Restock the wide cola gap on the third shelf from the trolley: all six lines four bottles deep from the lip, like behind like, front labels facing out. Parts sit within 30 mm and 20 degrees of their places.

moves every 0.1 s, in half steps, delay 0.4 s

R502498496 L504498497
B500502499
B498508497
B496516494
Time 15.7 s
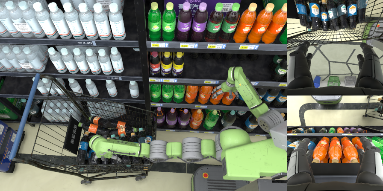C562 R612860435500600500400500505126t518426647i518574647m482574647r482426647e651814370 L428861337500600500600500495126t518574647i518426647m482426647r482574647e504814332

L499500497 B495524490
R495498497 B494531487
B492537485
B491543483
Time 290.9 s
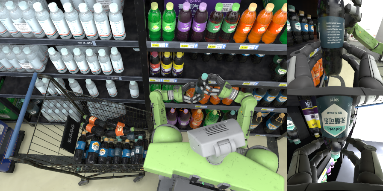C562 R572805429413489548453492412057t518466647i518539647m482523647r482478647e612846331 L564834426599487501500495400054t519525645i518456646m482455646r482528646e510843349

Rm500457470r500541471 Lt500470488i500551482r500455478
Rm500458471r500540472
Rm500458472r500539473
R499500496
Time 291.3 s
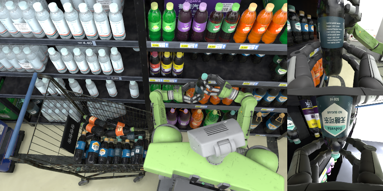C562 R572805429413489548453492412052t518467646i518535646m482518646r482484646e612846331 L564834426599486501500495400053t519525645i518456646m482456646r482527646e510843349

R499498496 Lr500454477
R501494496
R501492498
R501492498
hold
Rr500538475
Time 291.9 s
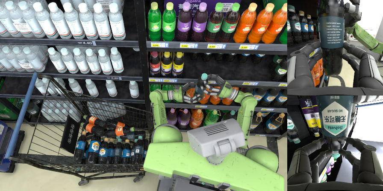C562 R571805429413489548453492412051t519468646i518535646m482517646r482485645e612845331 L564834426599486501500495400053t519526646i518456646m482456646r482528646e510843349

hold
Rt500528490i500460485m500467481r500530483
Rt500510498i500485498m500488496r500511496
Rt500499500i500500501m500501500r500499500
Ri500501500m500502500
Rt499499500i500501500m500503500r500498500
Rt500499500i500502499m500503500r500497500
Rt500495500i500505500m500508501r500492501
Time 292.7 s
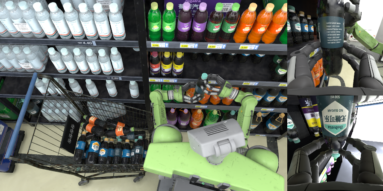C562 R572804429413489547453492412054t519466646i518536647m482517646r482485645e612845332 L565833426599486501500495400054t519526646i518456646m482456646r482528646e510843349

Rt500492500i500506500m500515501r500484501
Rt499494500i500504500m500516500r500482501
Rt499499500i500500501m500511500
Rt500503500i500497500m500506500
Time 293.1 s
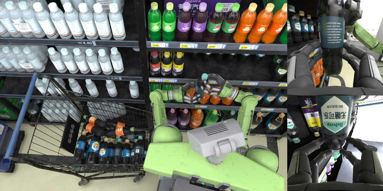C562 R572804430413489548453492412059t519464646i518539646m482521646r482481645e612845332 L565834426599487501500495400054t519526646i518456646m482456646r482528646e510843349

Rt500504500i500496500r500497500
R499500496i500496499
R494504498498502499500i500497500
R489506501498502501500
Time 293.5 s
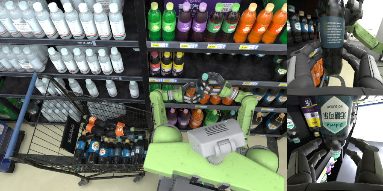C562 R572804430413489548453492412067t518459646i518542647m482536646r482465646e612845332 L565834426599487501500495400054t519526646i518456646m482456646r482528646e510843349

R490504499
hold
hold
hold
